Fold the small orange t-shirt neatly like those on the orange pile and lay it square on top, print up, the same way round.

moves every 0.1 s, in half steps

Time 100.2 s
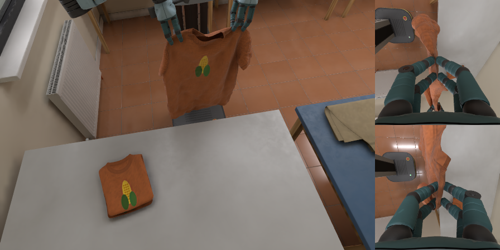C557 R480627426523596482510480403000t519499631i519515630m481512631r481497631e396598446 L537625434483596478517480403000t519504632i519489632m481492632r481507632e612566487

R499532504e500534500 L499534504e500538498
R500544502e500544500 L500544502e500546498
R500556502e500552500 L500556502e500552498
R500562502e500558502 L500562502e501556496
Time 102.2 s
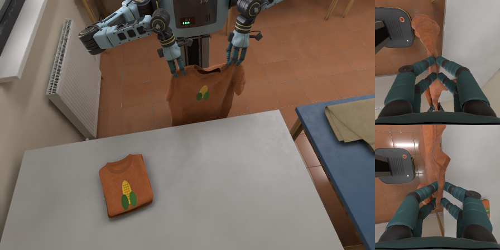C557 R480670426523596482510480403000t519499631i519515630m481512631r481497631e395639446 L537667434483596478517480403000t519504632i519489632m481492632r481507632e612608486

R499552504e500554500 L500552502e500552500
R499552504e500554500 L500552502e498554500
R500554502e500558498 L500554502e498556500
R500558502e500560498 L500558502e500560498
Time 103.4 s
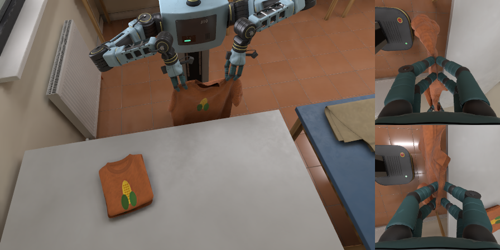C557 R480691426523596482510480403000t519499631i519515630m481512631r481497631e396662446 L537689434483596477517480403000t519504632i519489632m481492632r481507632e612631487

hold
hold
B503500500
B510500500
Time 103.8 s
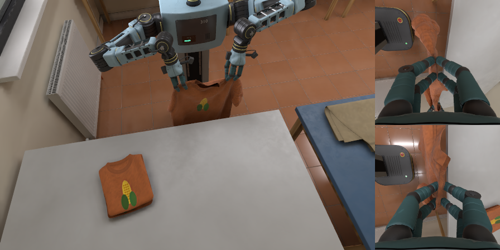C557 R480691425523596482510479403000t519499631i519515630m481512631r481497631e396662446 L537689433483596477517480403000t519504632i519489632m481492632r481507632e612631486

B520500500
B530500500
B539500500
B546500500
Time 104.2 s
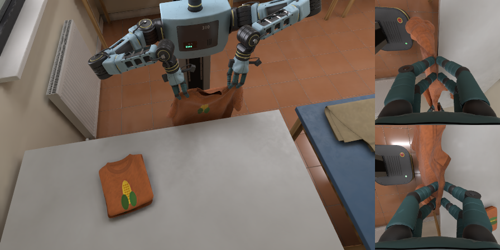C557 R482691411523596482510479403000t519499631i519515630m481512631r481497631e397662434 L539689419483596477517480403000t519504632i519489632m481492632r481507632e613631474

B551500500
B555500500
B556500500
B554499500
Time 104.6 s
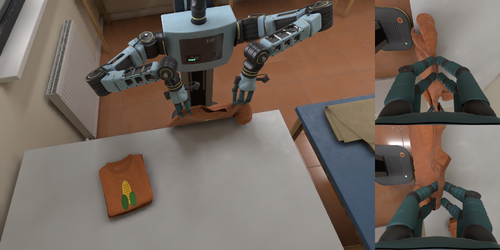C557 R486692387523596482510480403000t519499631i519515630m481512631r481497631e401662411 L543689395483596478517481403000t519504632i519489632m481492632r481507632e616631451

B551499500
B547500500
B541500500
L501498504 B533500500
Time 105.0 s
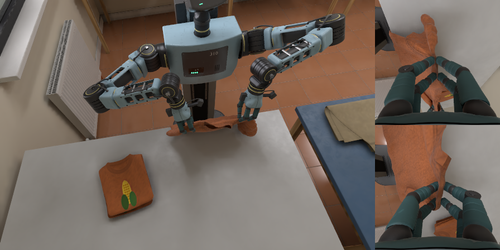C557 R488692368523596482510480403000t519499631i519515630m481512631r481497631e403662390 L545689376483596478517481403000t519504632i519489632m481492632r481507632e619631431

B524500500
B514500500
hold
hold
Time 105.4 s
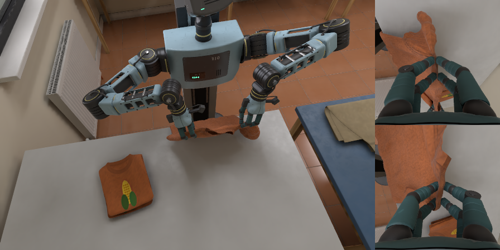C557 R489691363523596482510480403000t519499631i519515630m481512631r481497631e404662383 L546689371483596478517481403000t519504632i519489632m481492632r481507632e620631424

hold
hold
hold
hold
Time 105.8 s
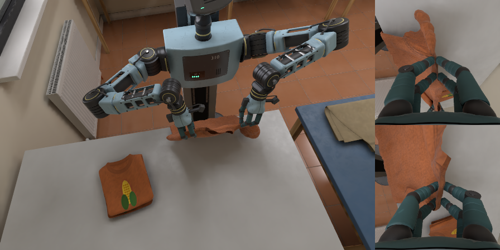C557 R489691363523596482510480403000t519499631i519515630m481512631r481497631e404662383 L546689371483596478517481403000t519504632i519489632m481492632r481507632e620631424

hold
hold
hold
hold
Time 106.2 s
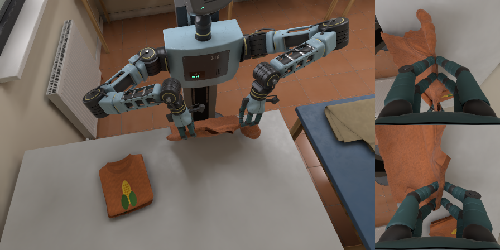C557 R489691363523596482510479403000t519499631i519515630m481512631r481497631e404662383 L546689371483596478517480403000t519504632i519489632m481492632r481507632e620631424

hold
hold
hold
hold
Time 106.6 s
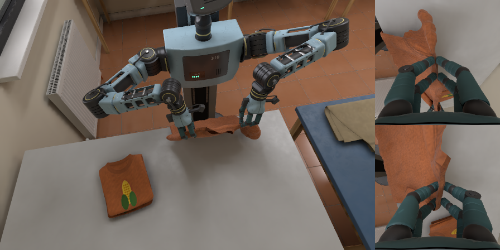C557 R489691363523596482510480403000t519499631i519515630m481512631r481497631e404662383 L546689371483596478517480403000t519504632i519489632m481492632r481507632e620631424

hold
hold
hold
hold
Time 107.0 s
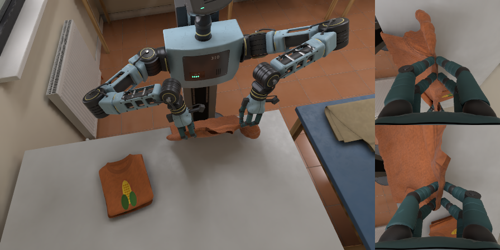C557 R489691363523596482510480403000t519499631i519515630m481512631r481497631e404662383 L546689371483596478517480403000t519504632i519489632m481492632r481507632e620631424

hold
hold
hold
hold
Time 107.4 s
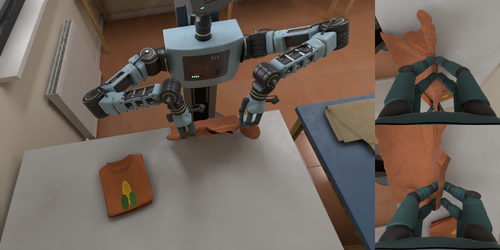C557 R489691363523596482510480403000t519499631i519515630m481512631r481497631e404662383 L546689371483596478517480403000t519504632i519489632m481492632r481507632e620631424

hold
hold
hold
hold
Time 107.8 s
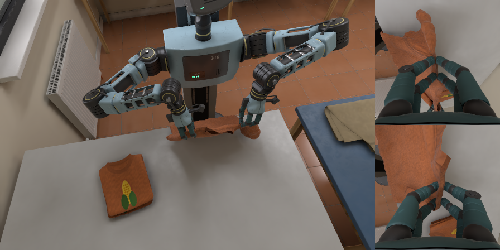C557 R489691363523596482510480403000t519499631i519515630m481512631r481497631e404662383 L546689371483596478517480403000t519504632i519489632m481492632r481507632e620631424

hold
hold
hold
hold
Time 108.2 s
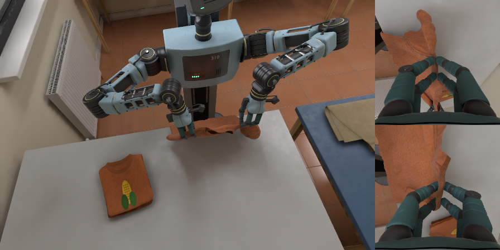C557 R489691363523596482510480403000t519499631i519515630m481512631r481497631e404662383 L546689371483596478517480403000t519504632i519489632m481492632r481507632e620631424

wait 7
R501502496 L501502496
R501506490 L501506490
R503510480 L503510478
R504516472 L504516470
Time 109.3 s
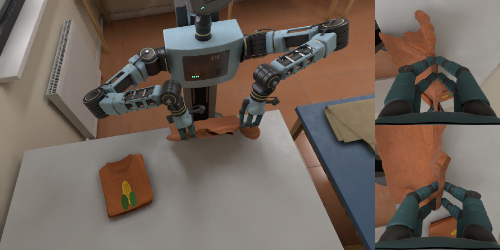C557 R489692361523596482510480403000t519499631i519515630m481512631r481497631e404662383 L546690369483596478517481403000t519504632i519489632m481492632r481507632e620631423

R505520464 L507520463
R506524458 L508524457
R506526454 L509526453
R506526454 L507528452
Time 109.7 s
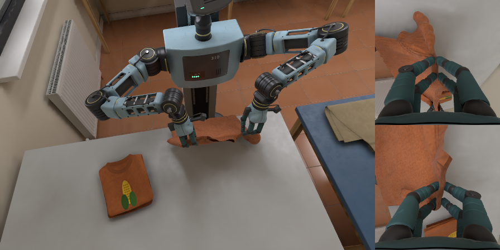C557 R490696355523596482510480403000t519499631i519515630m481512631r481497631e406664382 L547694363483596478517481403000t519504632i519489632m481492632r481507632e619633419

R506528454 L507528450e486506474
R506528454 L507528452e486506474
R506528454 L509528453e484506473
R506528454 L509530453
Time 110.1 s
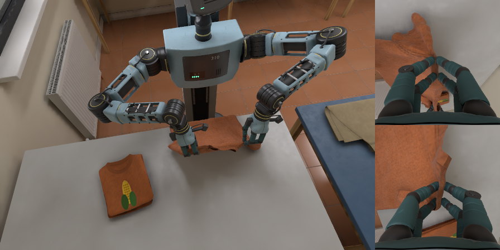C557 R491700347523596483510480403000t519499631i519515630m481512631r481497631e408666380 L548698354483596478517481403000t519504632i519489632m481492632r481507632e616634415

R506530454 L509530453
R506530456 L507532452
R506530456500502502500 L506530454500498498500
R506530456500504502500 L506532454500496498500
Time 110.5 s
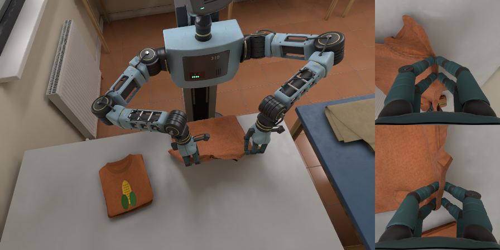C557 R492706340523596483510480402000t519499631i519515630m481512631r481497631e411668379 L550704347483596478517481403000t519504632i519489632m481492632r481507632e614636410

R506530456499506506500 L506532456501494496500
R506532458501508508500 L506532454501492494500
R506532458501510508500 L506534456503490492500
R506532458503510508500 L504534456503490490500e459508460
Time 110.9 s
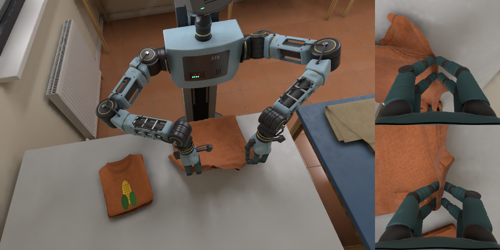C557 R493711332518597483506481402000t519499631i519515630m481512631r481497631e416670376 L551709339486597479520482404000t519504632i519489632m481492632r481507632e610638405

R506534458503510510500 L504534456503490490500e457508460
R508532459501510510500 L504536456503490490500e457512462
R508534459501510510500 L506536456503490490500e457518462
R506534458501510510500 L506536458503488490500e459522464
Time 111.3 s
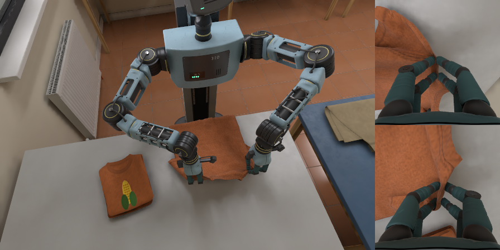C557 R494717325512598484502483401000t519499631i519515630m481512631r481497631e422671373 L552715332493598481525484404000t519504632i519489632m481492632r481507632e603640399

R506534458501510510500 L506536458503488490500e457524464
R506534460503510510500 L506538460503488490500e456526466
R505534464501510508500 L505536462503490492500e456526468
R506530469501508508500 L503532466503492492500
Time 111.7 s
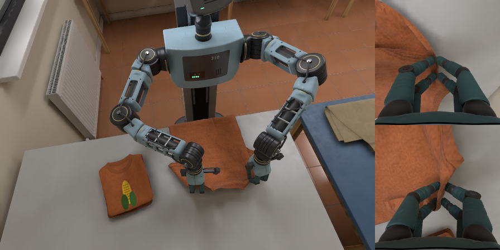C557 R495722319506599485497485401000t519499631i519515630m481512631r481497631e429672371 L553721325499599484530485406000t519504632i519489632m481492632r481507632e596644393

R506524475501506506500 L502524474503494494500
R502516482499506504500 L501518480501494496500
R501510490500504502500 L501510490500496498500
R501504496
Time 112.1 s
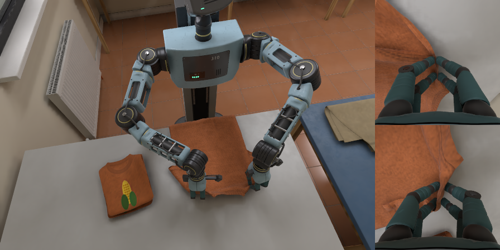C557 R496726315503599485495486401000t519499631i519515630m481512631r481497631e433673370 L553725321501599485532486406000t519504632i519489632m481492632r481507632e592647391

hold
hold
hold
L500500502
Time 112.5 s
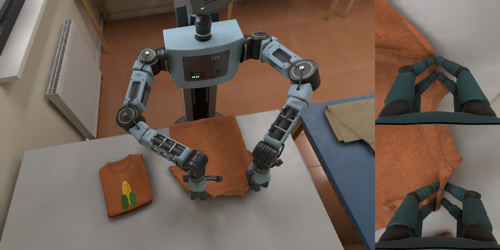C557 R496726315502599485494486401000t519499631i519515630m481512631r481497631e434673370 L553725321502599485533485407000t519504632i519489632m481492632r481507632e592647390

hold
hold
hold
hold
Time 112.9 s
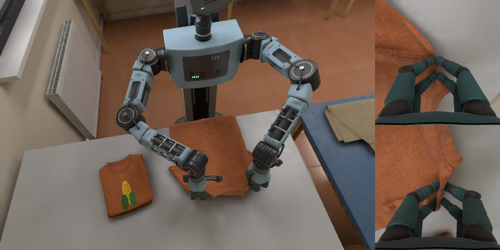C557 R496726315502599485494485401000t519499631i519515630m481512631r481497631e434673370 L553725321502599485533485407000t519504632i519489632m481492632r481507632e592647390

hold
hold
hold
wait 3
R500500500 L500500498
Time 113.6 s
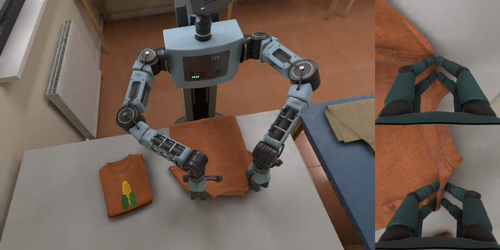C557 R496726315502599485494485401000t519499631i519515630m481512631r481497631e434673370 L553725321502599485533485407000t519504632i519489632m481492632r481507632e592647390

R501502496 L501504494
R501506490 L501508490
R500510486 L502512484
R501514482 L503516480
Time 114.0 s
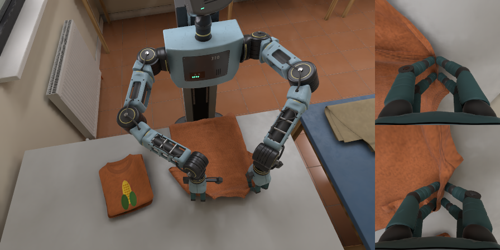C557 R496727313502599485494486401000t519499631i519515630m481512631r481497631e435673370 L553726319502599485533486407000t519504632i519489632m481492632r481507632e591648390

R501516480 L501518476
R503516478 L501518476
R503514480498500502500 L501518478
R502510484 L502514482
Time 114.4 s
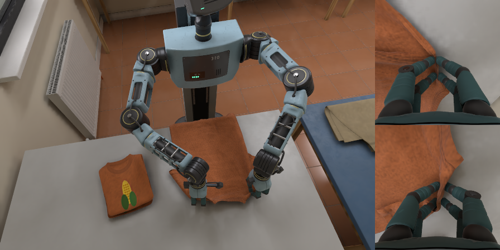C557 R496730309502599485494486401000t519499631i519515630m481512631r481497631e438674369 L554730315502599486533486407000t519504632i519489632m481492632r481507632e587652388

R499508490 L502510488
R499504494
hold
L500500500
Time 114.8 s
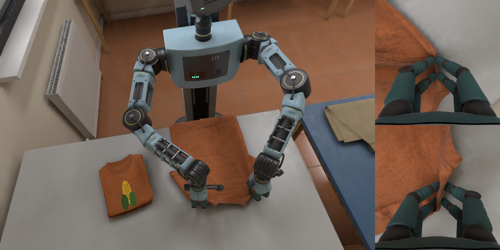C557 R496731308502599485494485401000t519499631i519515630m481512631r481497631e439674369 L554731313502599485533486407000t519504632i519489632m481492632r481507632e586654387

hold
hold
hold
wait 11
R502500500 L500498500
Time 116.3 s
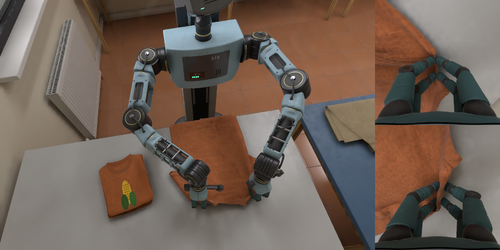C557 R496731308502599485494485401000t519499631i519515630m481512631r481497631e440674369 L554731313502599485533485407000t519504632i519489632m481492632r481507632e586654387

R502500498502500498500 L500498498500502498500
R503500494 L501500496
R501500494 L501500494
hold
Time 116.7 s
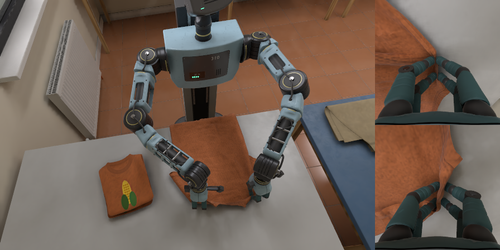C557 R497731307502599486494486401000t519499631i519515630m481512631r481497631e441674369 L554731312502599485532485406000t519504632i519489632m481492632r481507632e585655387

hold
hold
hold
Rt500523483i500463477m500463475r500534472 Lt499473482i500539472m500538471r500463472
Rt500509492i500476488m500476487r500518486 Lt499488491i500525486m500523485r500479486
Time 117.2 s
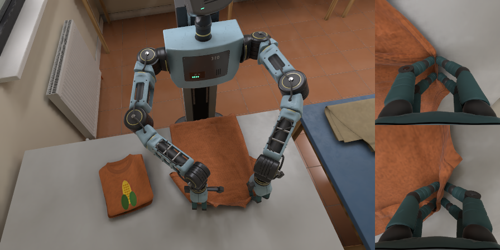C557 R497731306502599486494486401000t519499631i519515630m481512631r481497631e441674369 L554731311503599485532485406000t519504632i519489632m481492632r481507632e584655386

Rt500490499i500495499m500497498r500495498 Lt499507498i500503497m500500497r500502497
Rt500483500i500505501m500507500r500485500 Lt499515499i500492499m500489499r500512499
Rt500483501i500508502m500509501r500484501 Lt499515500i500490500m500487499r500513500
Rr500486501 Li500489501r500512501
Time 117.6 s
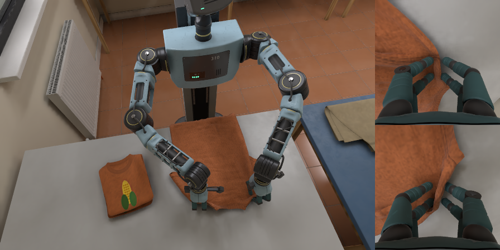C557 R497731306502599486494486401015t519484630i519516630m481516630r481486631e441674369 L554731311503599485532485406015t518516631i519485631m481485631r481515631e584655386

Rt500496501i500504501m500504501r500494501 Lt500503500i500495500m500495500r500505500
Rt500501500i500501500r500499500 Li500499500r500501500
hold
Rt500501500
Lm500501500
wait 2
R500488498t500493500i500507500m500507500r500493500 L500484500t500507500i500493500m500493500r500507500
R501474492t500491500i500509500m500508500r500492500 L501466496
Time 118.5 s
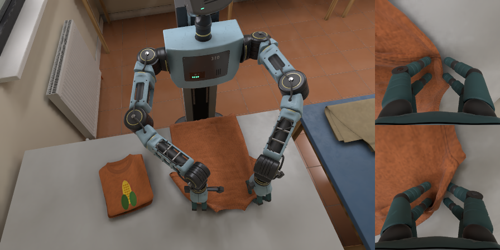C557 R497731306502599486494486401024t519480631i519520631m481521631r481479631e441674369 L554731311503599485532485406024t518521631i519480631m481480631r481520631e584655386

R502454484 L503440490t500505500
R503440480r500496500e525466493 L506424489500498500500e488474500
R502434482500498500500e525462493 L505428491500490502500r500501500e486472500
R502436486500494502500 L505442497500480502500
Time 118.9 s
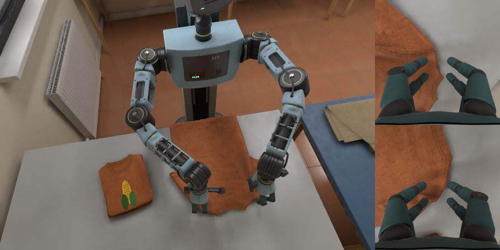C557 R497723303502599486494486401039t519472631i519528631m481527631r481473631e444670368 L555721309502599485533485407035t518526631i519474631m481474631r481526631e584651387

R500444498502486502500 L505460505501470504500
R499454508502476502500 L509470509501464504500
R499462522504470503500 L512478516501458506500
R500468532504468503500 L512480518499456506500
